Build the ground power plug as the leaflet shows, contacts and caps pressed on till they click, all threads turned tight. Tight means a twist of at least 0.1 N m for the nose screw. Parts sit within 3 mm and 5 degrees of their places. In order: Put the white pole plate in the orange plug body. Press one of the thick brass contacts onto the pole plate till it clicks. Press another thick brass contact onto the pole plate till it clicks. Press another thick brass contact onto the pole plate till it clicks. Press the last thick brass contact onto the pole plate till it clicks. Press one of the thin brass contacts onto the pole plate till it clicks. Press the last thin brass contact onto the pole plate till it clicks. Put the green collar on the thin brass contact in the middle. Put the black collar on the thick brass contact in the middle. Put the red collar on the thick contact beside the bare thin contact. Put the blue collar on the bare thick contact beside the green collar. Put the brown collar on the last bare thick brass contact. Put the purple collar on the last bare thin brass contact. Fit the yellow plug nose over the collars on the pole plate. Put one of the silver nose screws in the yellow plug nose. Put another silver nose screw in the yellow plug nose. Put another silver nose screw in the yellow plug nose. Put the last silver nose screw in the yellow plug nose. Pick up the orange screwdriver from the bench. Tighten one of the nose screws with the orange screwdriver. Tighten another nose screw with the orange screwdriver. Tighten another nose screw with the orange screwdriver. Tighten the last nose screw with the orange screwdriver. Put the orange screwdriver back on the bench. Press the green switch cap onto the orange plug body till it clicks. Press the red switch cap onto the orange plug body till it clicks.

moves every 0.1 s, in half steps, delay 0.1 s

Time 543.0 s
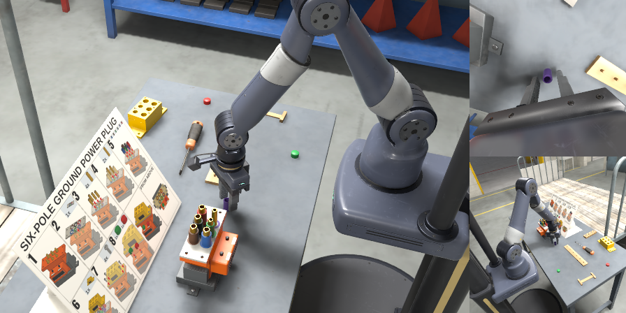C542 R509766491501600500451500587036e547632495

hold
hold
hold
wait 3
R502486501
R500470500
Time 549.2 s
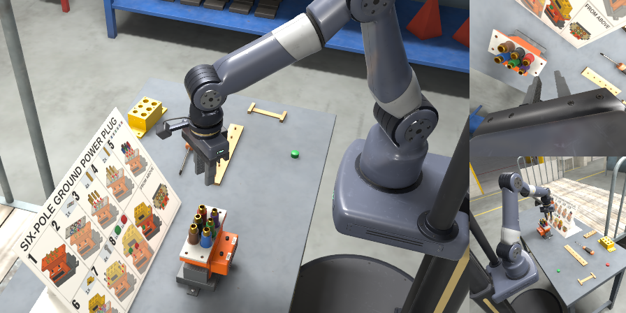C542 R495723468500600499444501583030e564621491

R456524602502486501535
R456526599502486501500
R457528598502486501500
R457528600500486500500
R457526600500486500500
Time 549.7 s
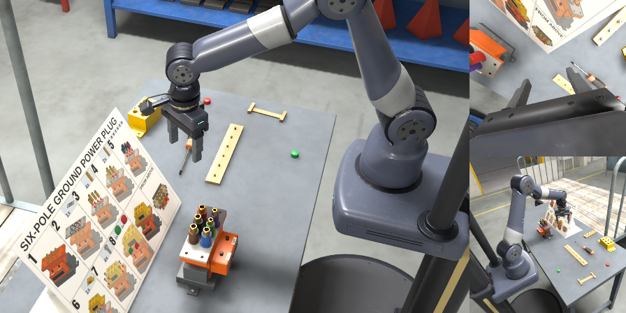C542 R481729498501600499432501573078e554627501

R456526599502486501500
R455526601502484501500
R456526599502484501500
R457526600502486501500
R456526599500486503500
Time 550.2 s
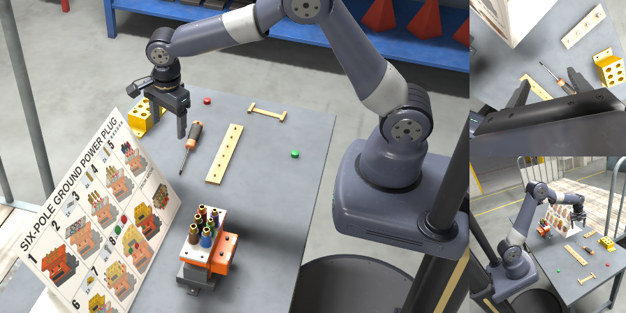C542 R469737525501600499422501563078e542637513

R456526599499486502500
R456526599500486500500
R457526600502486501500
R457526598502486501500
R457526598502486501500
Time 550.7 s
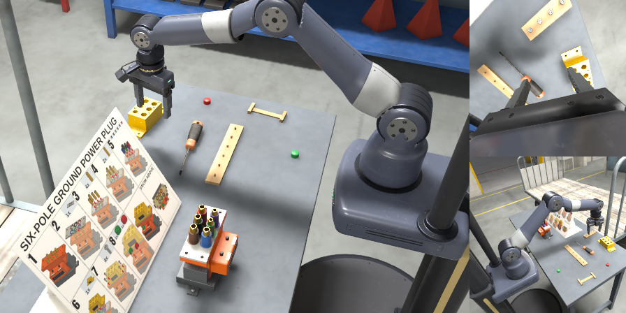C542 R457744553501600499414501552078e531655528

R462526584502488501500
R470524567500490503500
R483524540500494503500
R494522515
R498512503
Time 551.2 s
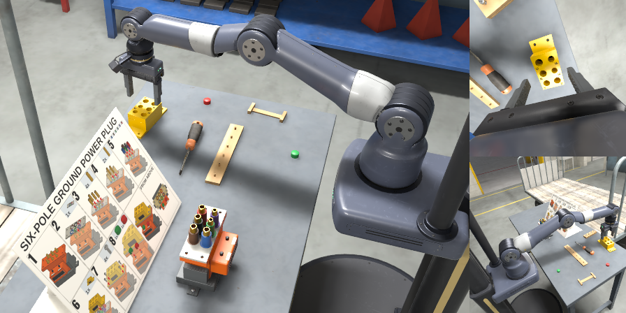C542 R448752573500600499410501543078e524680539

hold
hold
hold
hold
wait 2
R502498497
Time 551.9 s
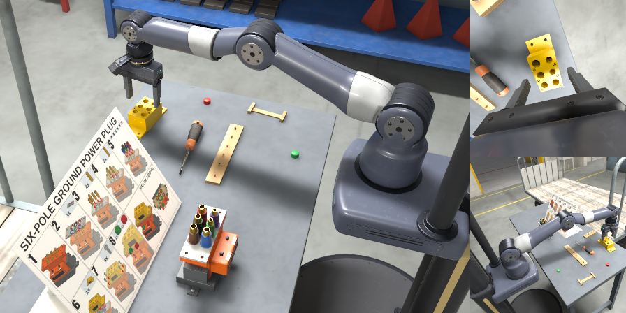C542 R448754573500600500410500543078e524682539

hold
R503498500
hold
hold
hold
hold
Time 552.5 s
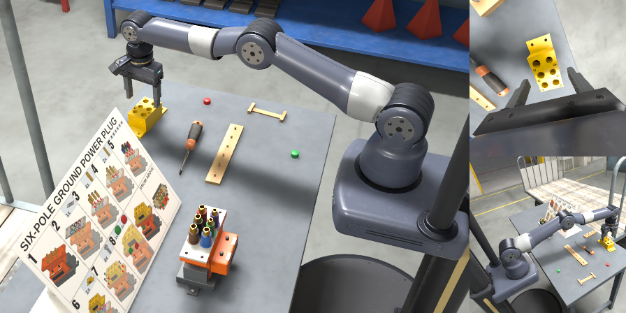C542 R448754573500600500410500543078e524682539

hold
R503512500
R506526499500498500500
R506540499
R503544500500500500500
R503538500
R503524500
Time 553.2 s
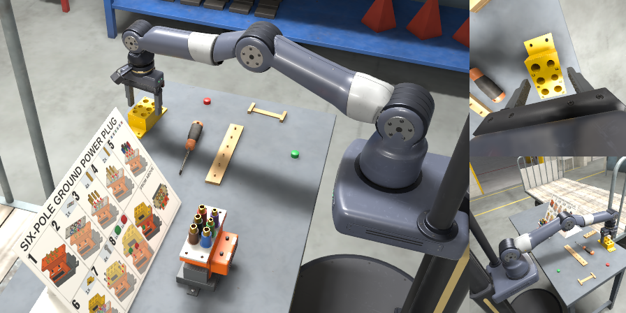C542 R448762573500600499409501542078e524685539

R503510500
hold
hold
R500498500500500500474
hold
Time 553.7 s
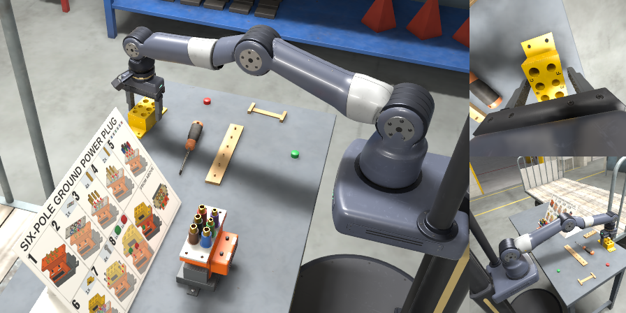C542 R448765573500600499409501542078e523687539

R503498500
hold
hold
hold
R503498500500500500493
R503498500500500500504
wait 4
R500484500
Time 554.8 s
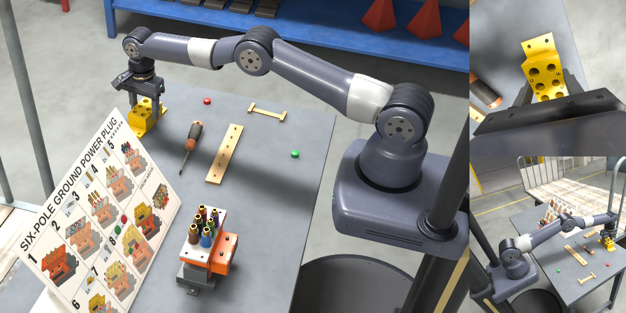C542 R448765573501600499409501542058e523687539

R501468498
R511458488502508501500
R522456477502518501500
R540456460500532500500
R554458445498546499500
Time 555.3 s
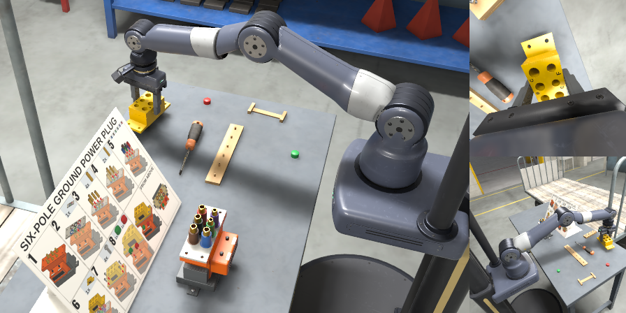C542 R451757570500600500414500551058e525676538

R560456433500554500500
R562458427500556500500
R562460424498556499500
R559462424498556499500
R555464424498558499500
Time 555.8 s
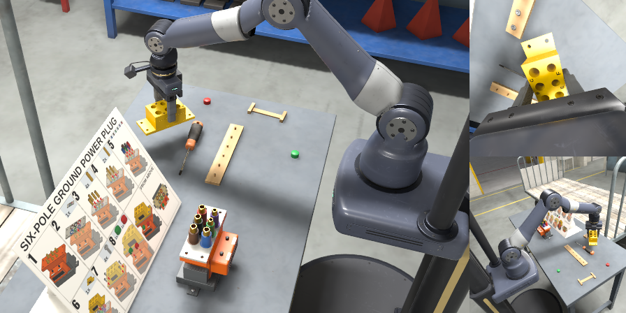C542 R467747550500600500450500587058e536648527

R553464422498558499500
R549464422498558499500
R547464420500558500500
R544464421501558498500
R543462420498558499500
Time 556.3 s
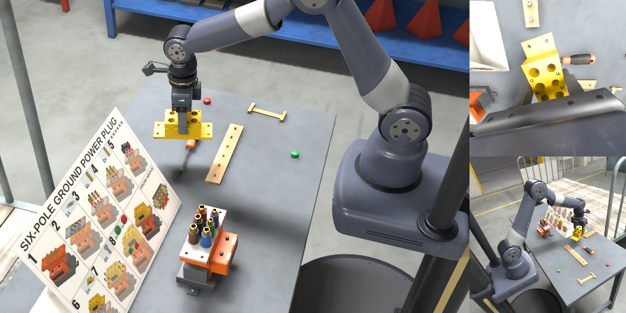C542 R480737529500600500503500600058e548632515

R540462417498558499500
R537464418500558500500
R532464417500558500500
R529464414498558499500
R526464415498556499500
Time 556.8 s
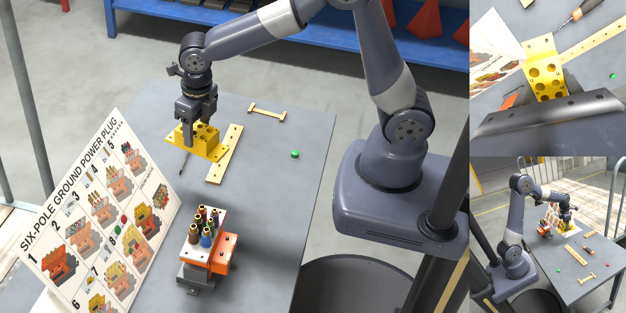C542 R489728505500600500555500584058e559623505

R526464412500558500500
R523464412500558500500
R520466410499558502500
R514476411499558502500
R513484410498558499500
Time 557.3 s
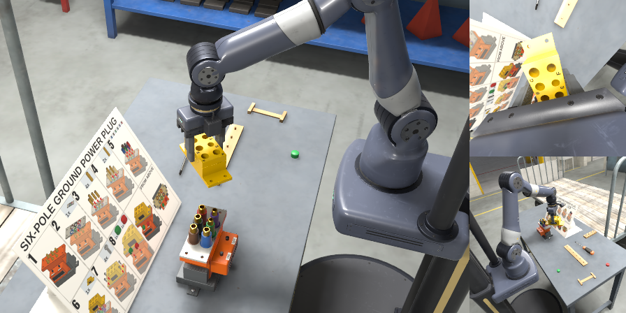C542 R494719481500600500590500543058e567619496

R511492408498558499500
R507496408500558500500
R506500412500554500500
R503502420499548502500
R501504438499540502500
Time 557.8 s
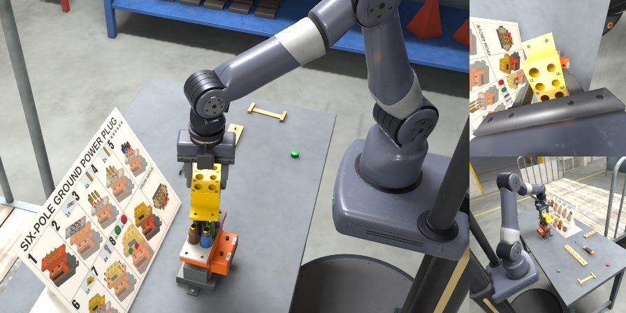C542 R496718456501600501600499492058e566621486

R502510454498530499500
R501514476498516499500
R502518491500506500500
R502510501499502502500
hold
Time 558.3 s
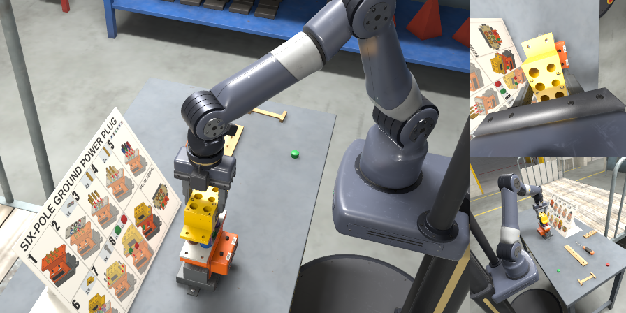C542 R496722447501600500596499474058e563624481

hold
R502498501
hold
hold
R502498504
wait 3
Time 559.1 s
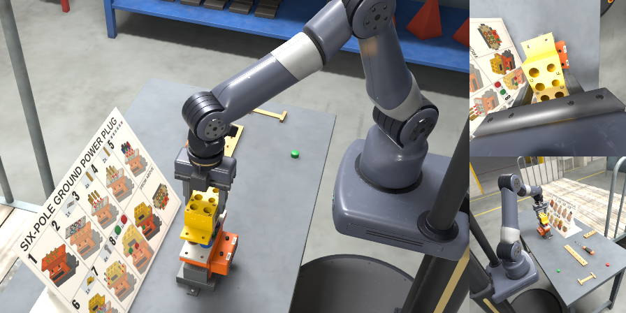C542 R496723447501600500596499473058e563624481

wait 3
R502506501
R500514503
R500520503
R502520501
R502518501
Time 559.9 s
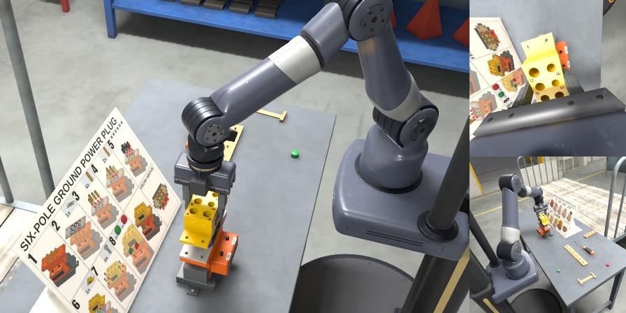C542 R495726447501600500596499473058e561625480

R502512501
R502506501
hold
hold
hold
R502506501
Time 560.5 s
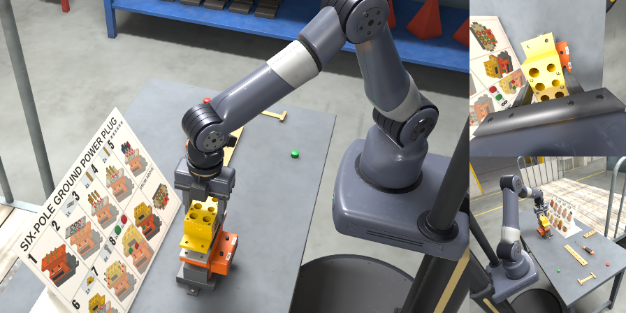C542 R495730447501600500596499473058e560626480

R502516501
R503522502
R503522502
R500518503
R500512503
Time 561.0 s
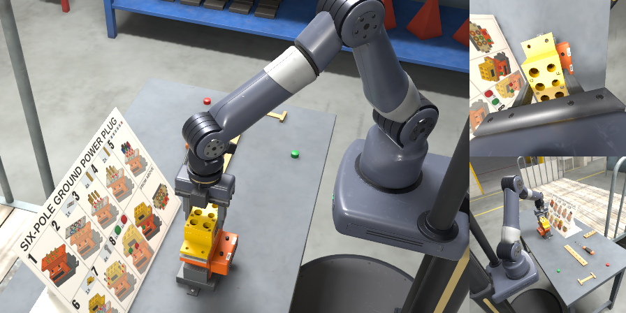C542 R496735447501600500596499473058e558628479

R502504501
hold
hold
R502500501500500500510
R502500501500500500509
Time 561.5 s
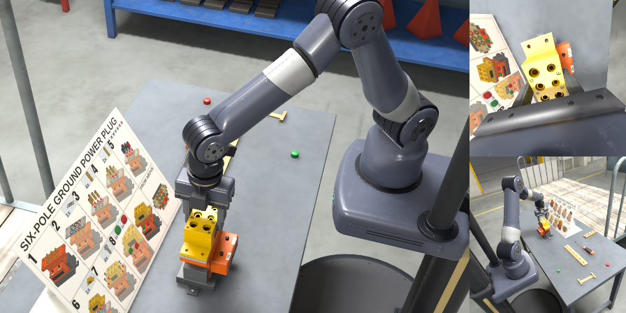C542 R495736447500600500596500473059e557628478

hold
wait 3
R502486501
R502470504
R505458516500496500500
R510456533500488500500
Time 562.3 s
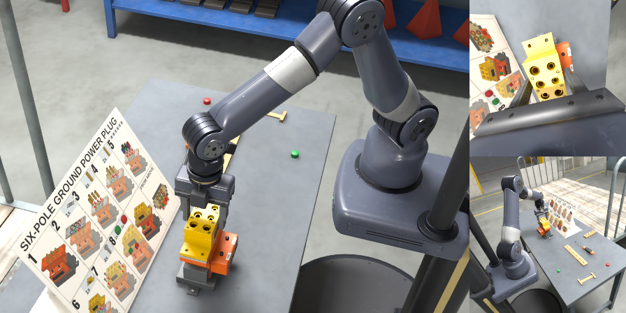C542 R495733447500600500596500474067e559627479

R514460558500480500500
R517470578500472500460
R514482591500466500460
R510492593500462500460
R504504588500464500468
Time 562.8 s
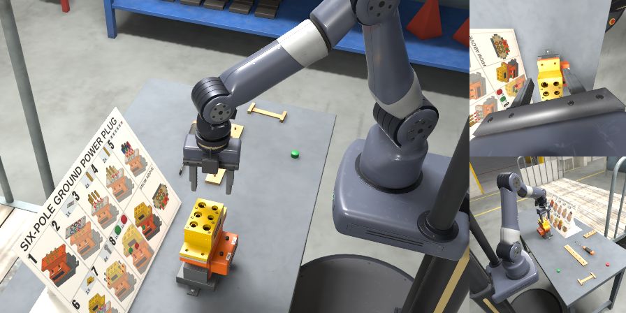C542 R499725464500600500600500495058e566621488

R501514586500464500500
R493516582500464500500
R489516582503462500500
R481518576502462501500
R476518572500464500500
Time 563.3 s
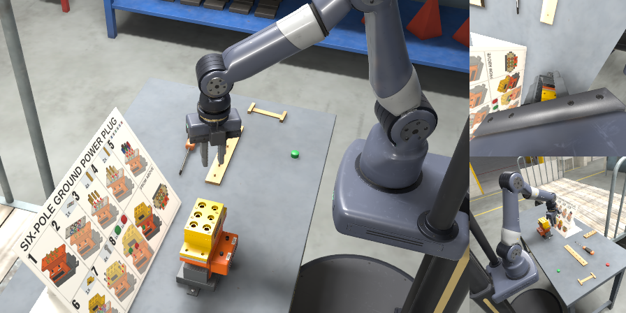C542 R498728487501600500596500529026e566620497

R471518568500464500500
R466518565502462501500
R459518562502462501500
R454516558500464500500
R446516555500464500500
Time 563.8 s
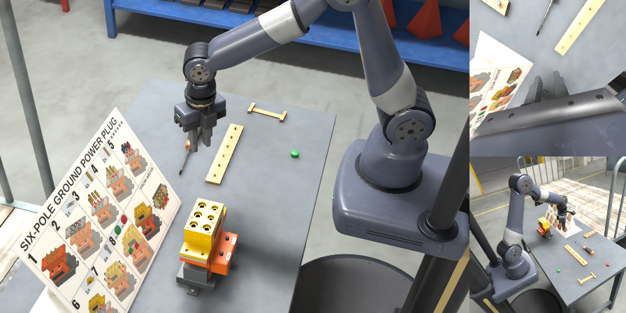C542 R491733504500600500582500558026e558624504

R442518551502464501500
R435520546502462501500
R430524543500462500500
R424536541500464500500
R422548534499466502500
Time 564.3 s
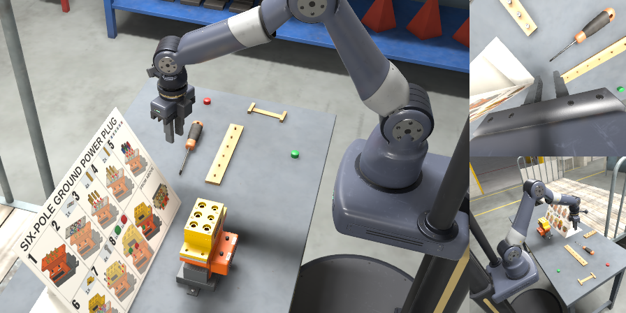C542 R472739519501600500554500584026e543635510

R424556528500468503500
R429558524500472503500
R441550518502478501500
R458542513500482500500
R477534508
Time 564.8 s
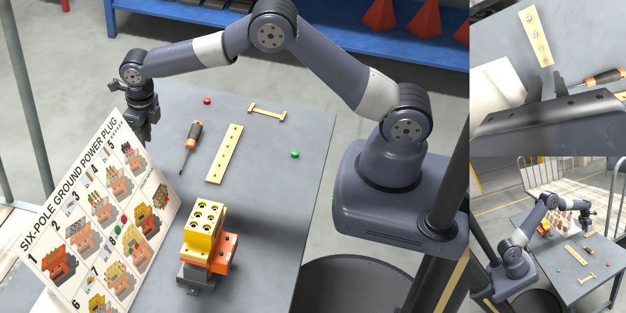C542 R452754527501600500528500596026e527657515

R494526505500498503500
R499512502
hold
R503498500500500500500
hold
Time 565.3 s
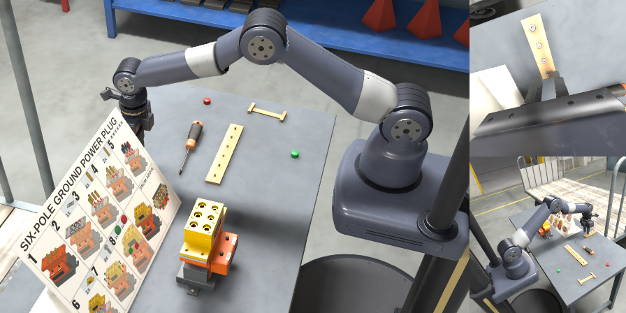C542 R449760528501600500524500597026e524663516

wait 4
R502512501
R502526501
R503530500
R503522500
R503512500
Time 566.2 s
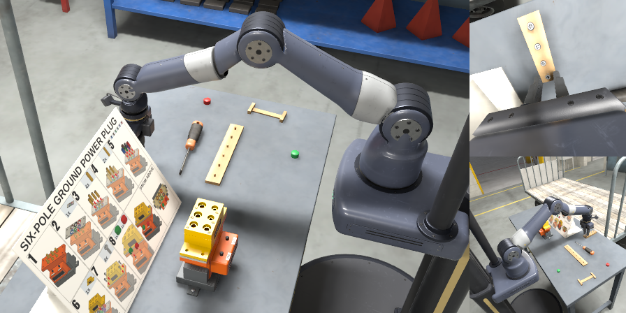C542 R449765528501600500524500597026e523665516

hold
hold
R502498501500500500481
hold
hold
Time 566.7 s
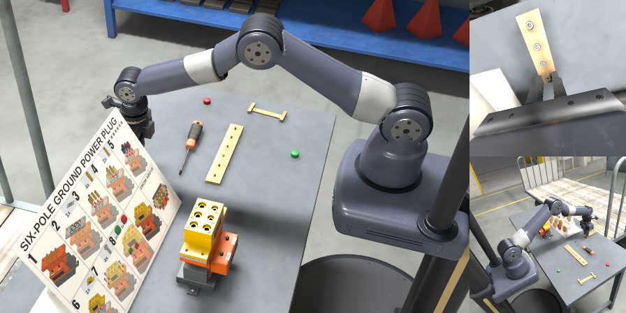C542 R449766528501600500524500597016e522666516

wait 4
R503498500500500500504
hold
R502498501
hold
hold
hold
R503486500
R503474500
R503454500499502502500
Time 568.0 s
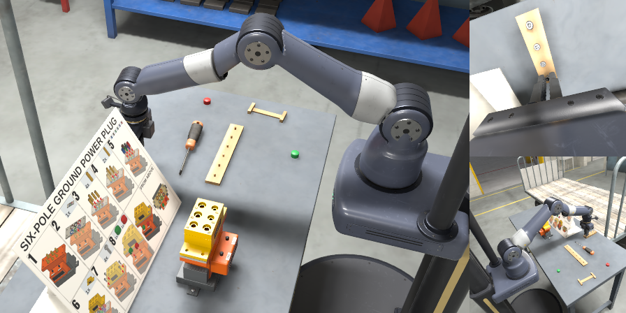C542 R449766528501600500524500597010e523666516

R507436498
R515412494500506500500
R520398487500508500500
R525390484500510500500
R526390482501512498500
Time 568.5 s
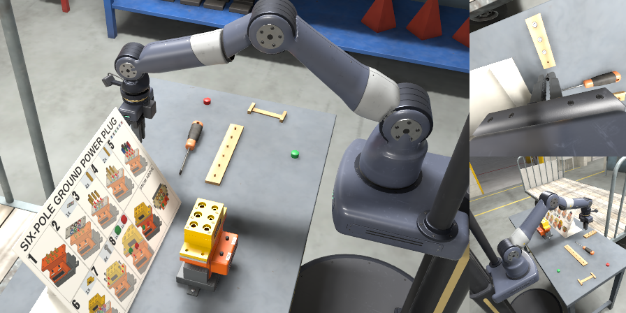C542 R451746526500600500528500596010e529654514

R530396480500512497500
R535406474498516499500
R550432460500524500500
R561462446500532500500
R565482434500536500500
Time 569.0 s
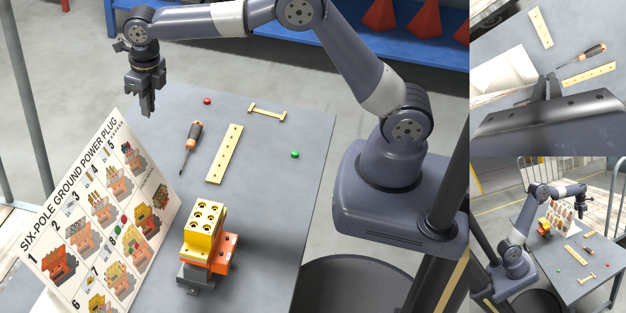C542 R460720519500600500542500591010e541637510

R563492430500538500500
R560496430498538499500
R558496429498538499500
R556496425500540500500
R550496423500538500500
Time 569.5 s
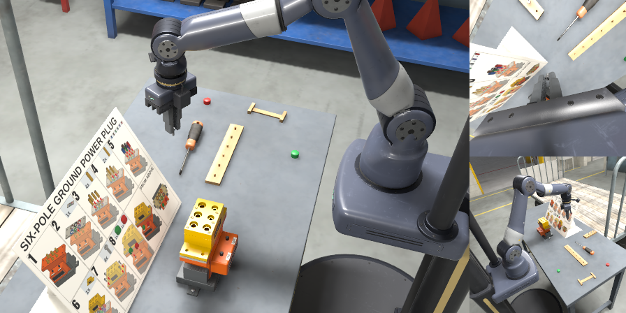C542 R477718499500600500571500570010e555626501

R546496422498538499500
R542496421498538499500
R538498419500538500500
R535496416500538500500
R530496413498540499500
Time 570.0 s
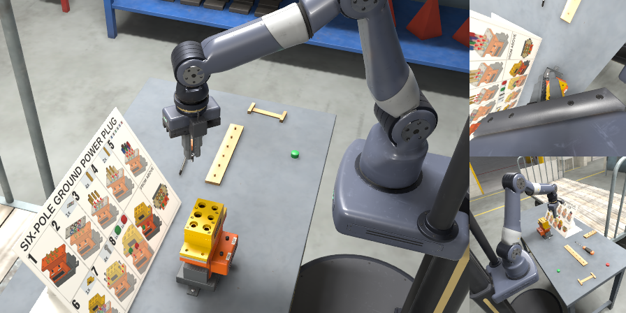C542 R488717477500600500592499540010e563622493

R527496410498540499500
R524498408500538500500
R520500407499538502500
R514506405499538502500
R509514404498538499500
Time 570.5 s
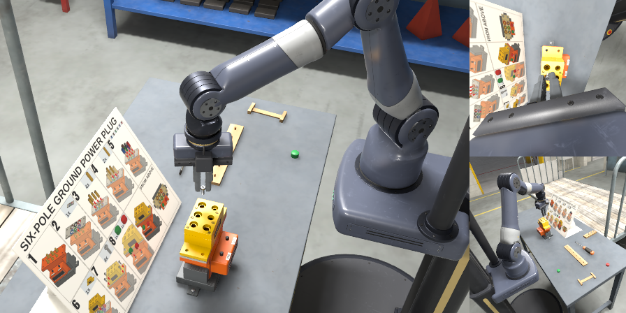C542 R494717452501600501600499505010e564623484

R506526412498536499500
R504534425499530502500
R502552454499520502500
R502564481500512500500
R502552501
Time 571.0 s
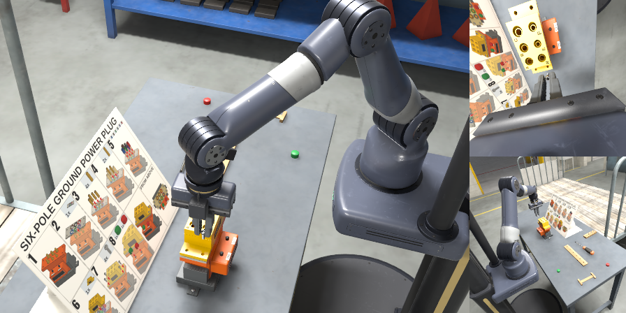C542 R495726430500600500597500476010e559629472

R501534508
R501514508
R502502504
hold
hold
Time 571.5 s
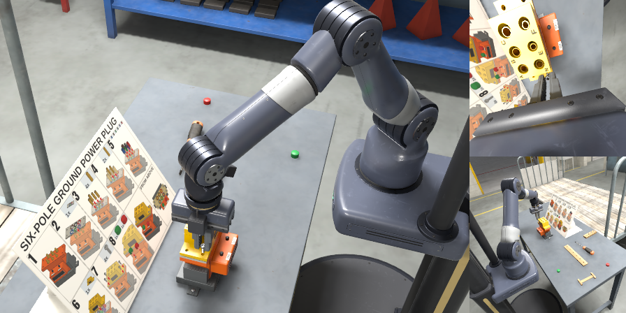C542 R495734431501600500596500474010e556632470

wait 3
R500506503
R500512503
R500514503
R502512501
hold
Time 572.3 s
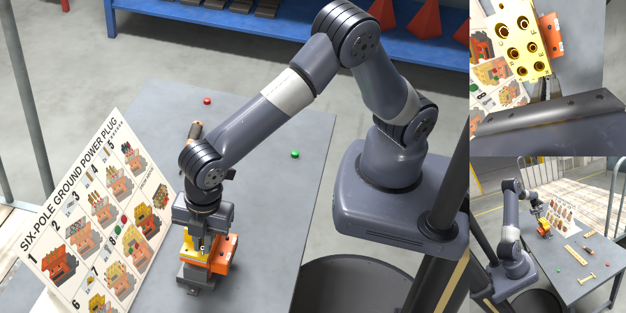C542 R495737431501600500596499474010e556633470

hold
hold
R502504501
R502508501
R502510501
R502514501
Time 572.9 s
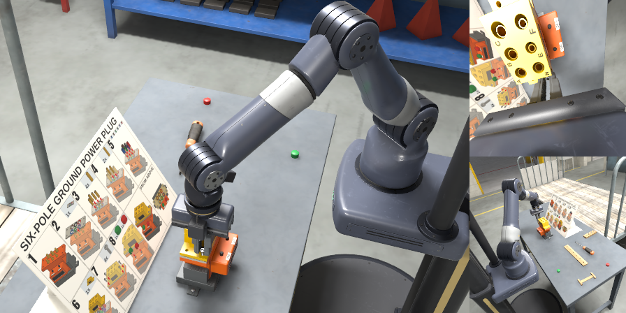C542 R495738431501600500596500474010e555633470

hold
hold
R502512507
hold
hold
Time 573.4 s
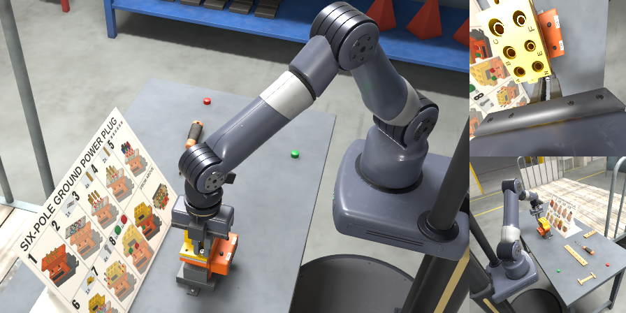C542 R495738430500600500596500474010e555634469

R504506505
R504502505
R502502507
R501502506
hold
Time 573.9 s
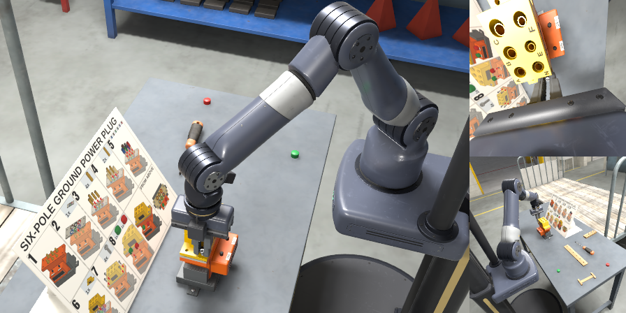C542 R495738430500600500596500474010e555634470

R500502503
R502502501
hold
R504502501
hold
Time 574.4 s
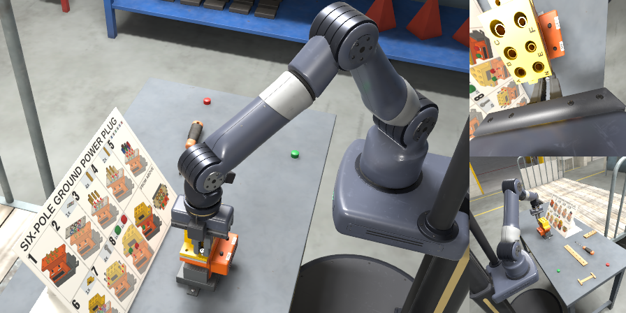C542 R495738430501600500596500474010e555634469

R505502504
hold
R505502506
hold
R502502507
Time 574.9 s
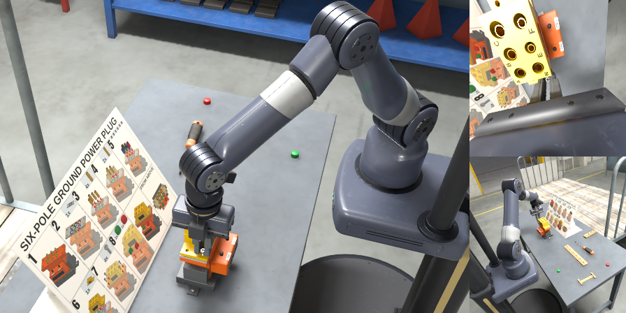C542 R495738431500600500596500474010e555633470

hold
R499502504
R498502503
R499502502
R502502501
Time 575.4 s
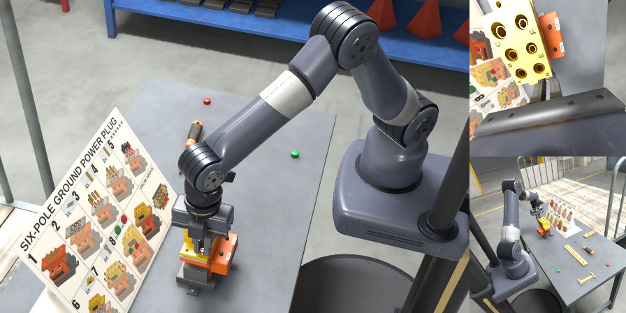C542 R495738431501600500596499474010e555633470

R503504500
R503506500
R502510501
R503510502
hold
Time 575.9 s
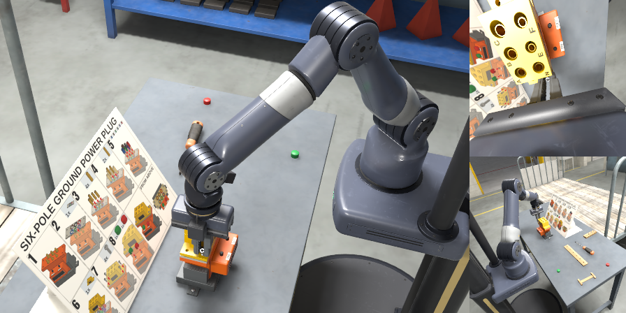C542 R495738430500600500596500474010e555634469

hold
R502506504
R502502504
R499502504
hold
R499502502
R500502500
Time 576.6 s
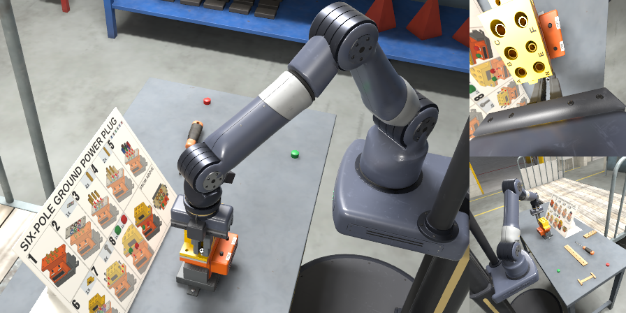C542 R495738431501600500596499474010e555634469

R503502500
R504502498
R507502500
R509500502
R506500505
